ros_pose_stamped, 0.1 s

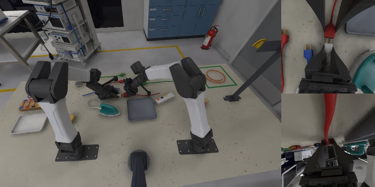R 404 58 13, -6 76 -65, -100 -9 -2, 30. L 400 122 18, 4 -56 -83, -100 1 -6, 23. Camera -85 -4 639, 62 -3 -78, -5 -100 0
right_pose: {position: {x: 0.4038, y: 0.0583, z: 0.0132}, orientation: {x: -0.674, y: 0.610, z: 0.303, w: 0.286}}
right_gripper: {position: 0.0297}
left_pose: {position: {x: 0.4000, y: 0.1216, z: 0.0179}, orientation: {x: 0.666, y: -0.686, z: 0.227, w: 0.189}}
left_gripper: {position: 0.0231}

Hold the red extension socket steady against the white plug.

right_pose: {position: {x: 0.4033, y: 0.0590, z: 0.0132}, orientation: {x: -0.674, y: 0.610, z: 0.303, w: 0.286}}
right_gripper: {position: 0.0197}
left_gripper: {position: 0.0131}
